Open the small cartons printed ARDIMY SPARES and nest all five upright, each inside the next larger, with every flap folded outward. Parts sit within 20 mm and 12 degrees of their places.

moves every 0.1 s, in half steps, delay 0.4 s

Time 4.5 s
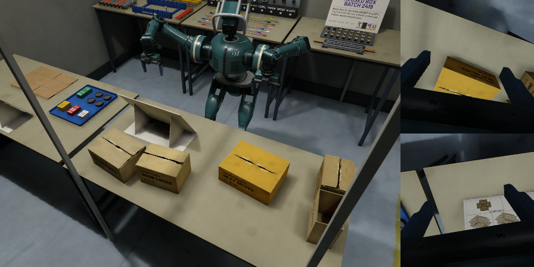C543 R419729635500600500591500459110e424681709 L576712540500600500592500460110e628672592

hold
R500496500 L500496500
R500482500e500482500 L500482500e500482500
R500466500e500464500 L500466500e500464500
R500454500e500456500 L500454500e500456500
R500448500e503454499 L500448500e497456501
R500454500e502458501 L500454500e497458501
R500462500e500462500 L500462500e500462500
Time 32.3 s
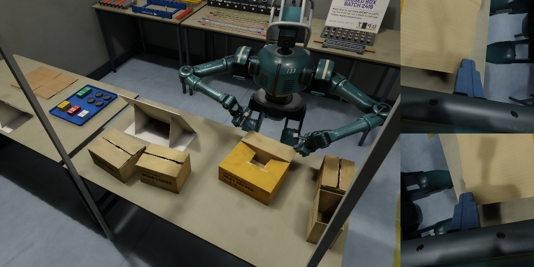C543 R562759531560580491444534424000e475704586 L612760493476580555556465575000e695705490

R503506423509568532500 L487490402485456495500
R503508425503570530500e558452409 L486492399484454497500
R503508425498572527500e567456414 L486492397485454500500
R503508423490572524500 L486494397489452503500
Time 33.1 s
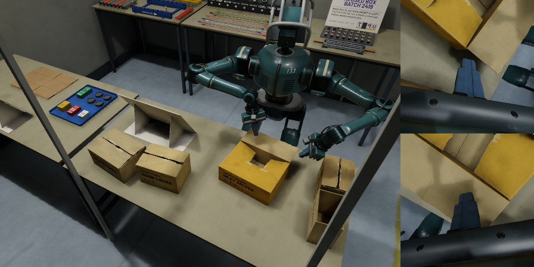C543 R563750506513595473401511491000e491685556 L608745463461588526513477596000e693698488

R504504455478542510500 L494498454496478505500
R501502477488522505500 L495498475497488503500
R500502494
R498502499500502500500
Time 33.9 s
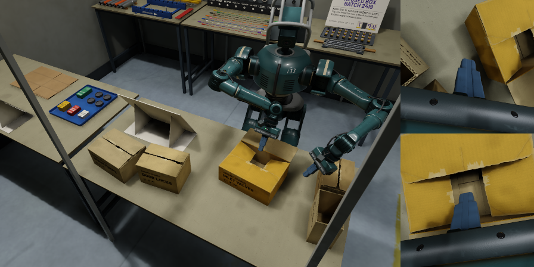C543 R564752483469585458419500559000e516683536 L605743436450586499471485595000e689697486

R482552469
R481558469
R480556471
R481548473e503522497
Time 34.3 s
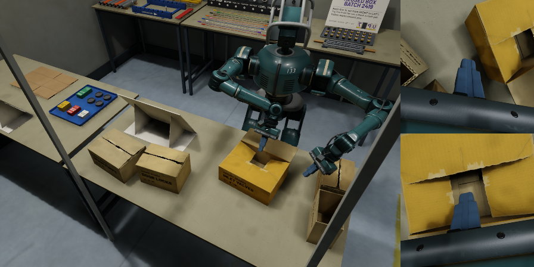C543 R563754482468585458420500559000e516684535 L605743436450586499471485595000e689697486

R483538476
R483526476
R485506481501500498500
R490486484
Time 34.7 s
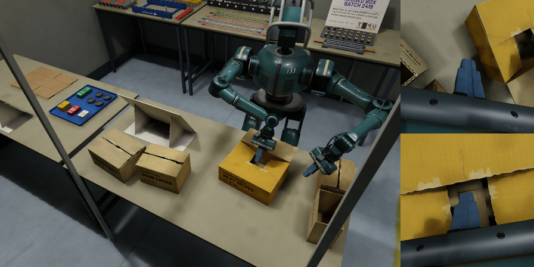C543 R559766475469585458419499559000e516692534 L605743436450586499472485595000e689697486

R493468489
R494456494
R490448491
R486444485
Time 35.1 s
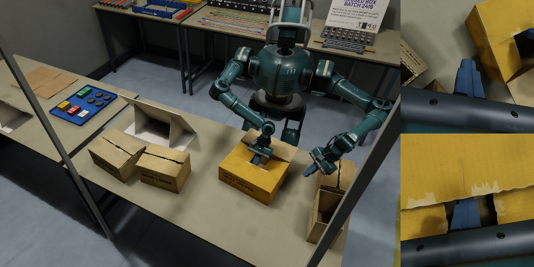C543 R555772470469585458419500559000e517695534 L605743436450586499472485595000e689697486

R476442482
R464442480499500502500
R455450477
R448456473497500501500
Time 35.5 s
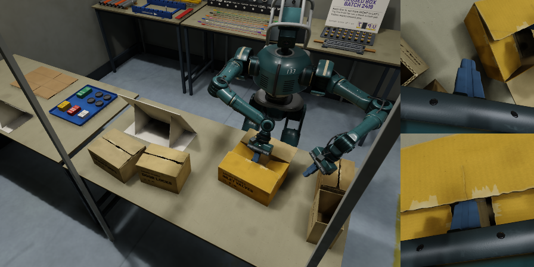C543 R553763468469585458419500559000e515691535 L605743436450586499472485595000e689697486

R443464469495500503500
R439474468494500505500e484488512
R438486466494500505500e487494508
R436496463494500505500
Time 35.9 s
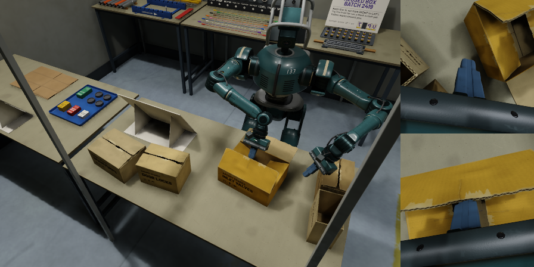C543 R546750463469585458419500559000e512685538 L605743436450586499472485595000e689697486

R438512464494500505500
R440520464492500506500
R441526469492500506500
R442534471492500504500
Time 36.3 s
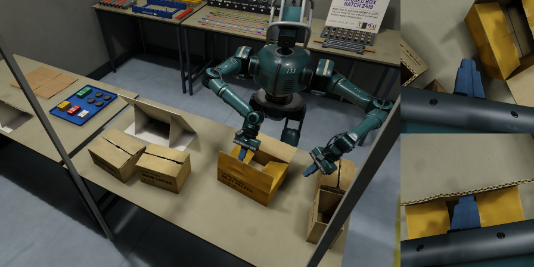C543 R533744456467582454419500559000e508683540 L605743436449586499472485595000e689697486

R448542479492500504500
R455552490492500506500
R468560496492500506500
R482558498492500506500
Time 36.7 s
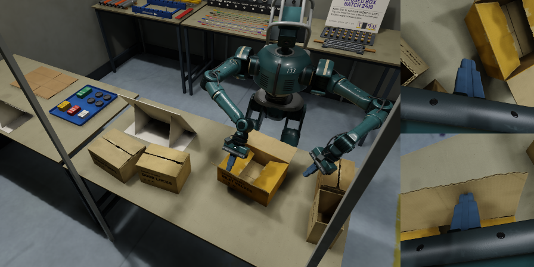C543 R519748449464579450419500559000e506688541 L605743436450586499472485595000e689697486

R492522499492500504500
R499480502
R499446502499500502500e493466508
R506436502503498503500e501456503
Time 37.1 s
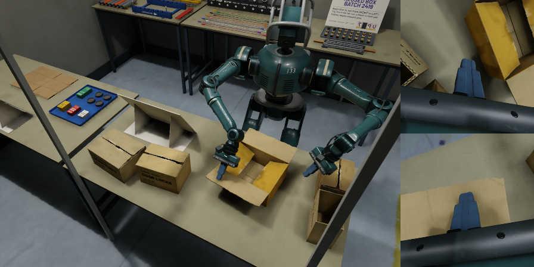C543 R509759446461575446419500559000e505695541 L605743436450586499472485595000e689697486

R527452513522486511500
R555480526543472518500
R569502532552462521500
R575516534557458520500
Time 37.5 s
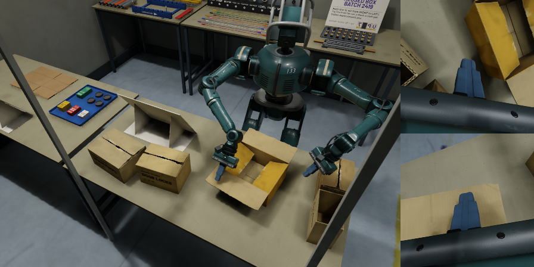C543 R508757446459572444419500559000e503694542 L605743436450586499472485595000e689697486

R577520535560456517500
R576522537559454512500
R576522537558450510500
R574520538556452507500
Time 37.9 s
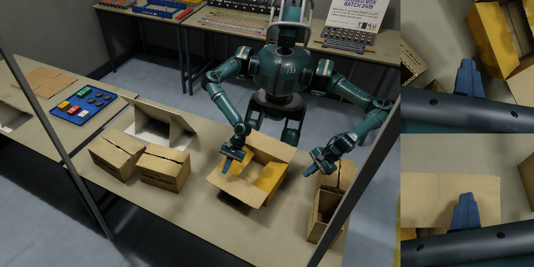C543 R518751451460580456411477539000e509687539 L605743436450586499472485595000e689697486

R574522544547460502500
R568522551535470501500
R548516547519484500500
R530512539
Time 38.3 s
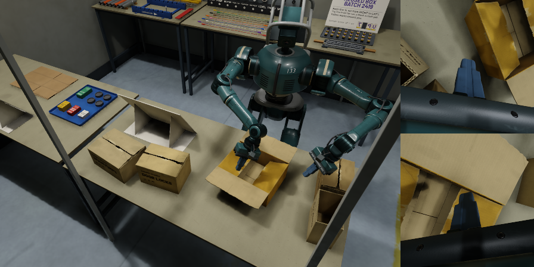C543 R535756458462590481409460492000e521688532 L605743436450586499472485595000e689697486

R514506521500500500500
hold
hold
hold
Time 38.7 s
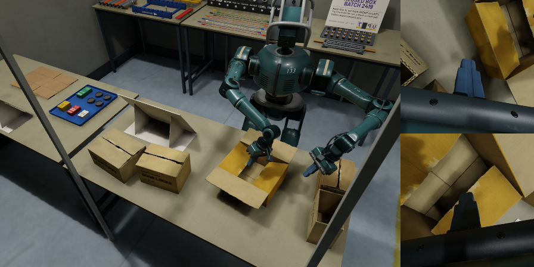C543 R549760469463593497415465461000e529690529 L605743436450586499472485595000e689697486

R500522500500502500500
R499546502502504501500
R497562501505504506500
R498566499506502508500
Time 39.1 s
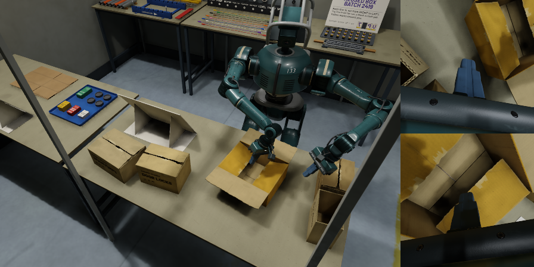C543 R551761471463593497415465461000e528690530 L605743436450586499472485595000e689697486

R497562503509500511500
R492554506512500516500
R481536513514500521500
R475516519516500522500
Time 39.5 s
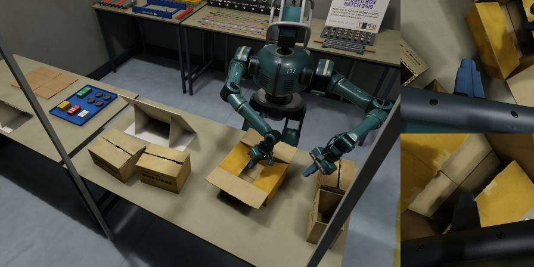C543 R551772471460592501415463462000e531695528 L605743436450586499472485595000e689697486

R480496517512500516500
R488482511506500508500
R495474503
R500472500498500499500
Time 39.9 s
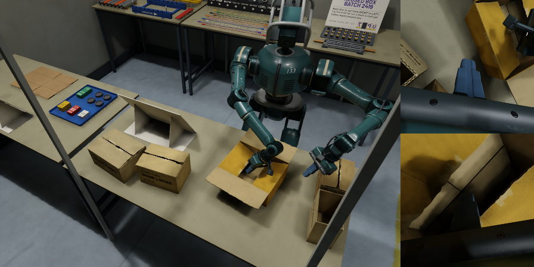C543 R548782474448585510420457458000e540705527 L605743436450586499472485595000e689697486

R501470498499500497500
R501470498499500497500
R500466500497500497500
R497462501497500495500
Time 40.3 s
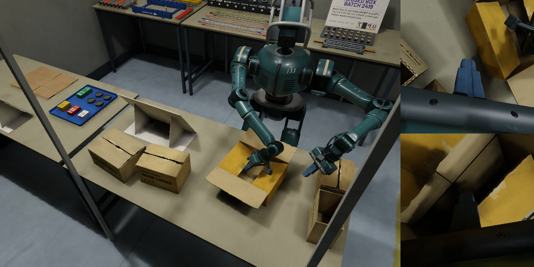C543 R546778475444582513423454456000e541704527 L605743436450586499472485595000e689697486

R495454503495500494500
R492448506495500494500
R483442514
R477440520 L497502501
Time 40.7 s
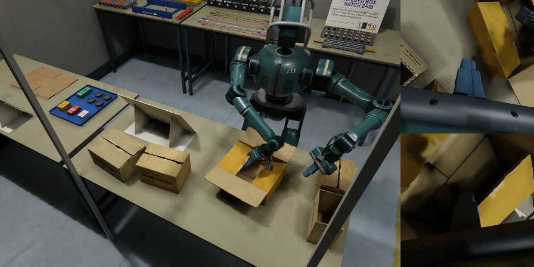C543 R546770475446583511422455457000e537699527 L605743436450586499472485595000e689697486

R471442526 L484506512494504494500
R466446533499500497500 L467514525488508486500
R461454538493500489500 L446520537480510477500
R458462539488500484500 L430526547476514471500
